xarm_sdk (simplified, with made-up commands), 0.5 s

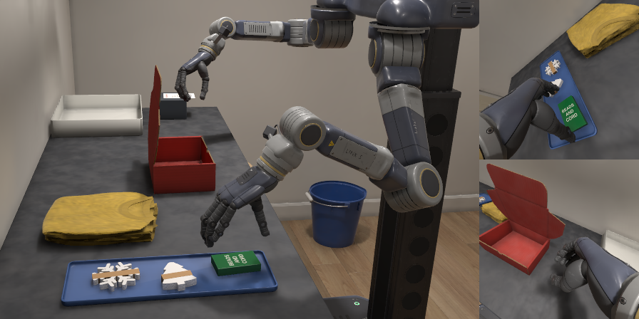R 463 -292 953, -6 42 -91, 99 13 0, 28, tips 15 25 124, 21 69 126, 4 68 125, -12 69 122, -27 71 109. L 470 421 854, 0 0 -100, -100 -6 0, 96, tips 15 10 124, 21 -103 125, 4 -103 126, -12 -104 122, -27 -99 105. Base. Camera 669 1400 1355, -19 -92 -33, -98 19 3
right.set_servo_cartesian([462.7, -292.2, 953.1, 179.9, -25.0, 97.8])
right.set_gripper_position(252)
right.move_thumb(15.0, 25.1, 124.2)
right.move_index(21.2, 68.7, 125.6)
right.move_middle(4.4, 68.5, 125.1)
right.move_ring(-12.1, 68.9, 121.9)
right.move_little(-27.3, 71.0, 109.2)
left.set_servo_cartesian([469.8, 420.9, 854.3, -179.9, -0.1, -86.3])
left.set_gripper_position(850)
left.move_thumb(14.9, 10.0, 123.7)
left.move_index(21.3, -103.4, 125.0)
left.move_middle(3.6, -103.5, 125.6)
left.move_ring(-12.4, -103.6, 122.1)
left.move_little(-27.5, -99.4, 104.9)
base.move(0.0, 0.0, 0.0)

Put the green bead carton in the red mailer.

right.set_servo_cartesian([462.4, -292.9, 953.1, 179.9, -25.0, 97.8])
right.set_gripper_position(253)
right.move_thumb(15.1, 25.0, 124.2)
right.move_middle(4.4, 68.1, 125.1)
right.move_ring(-12.0, 68.5, 121.8)
right.move_little(-27.4, 70.3, 109.2)
left.set_servo_cartesian([469.4, 421.4, 838.8, -179.9, 0.0, -85.8])
left.move_thumb(14.9, 7.5, 124.8)
left.move_index(21.2, -102.8, 125.6)
left.move_middle(3.7, -103.0, 125.6)
left.move_ring(-12.5, -102.7, 122.1)
left.move_little(-27.5, -102.2, 103.6)
base.move(-0.1, -0.2, 0.0)
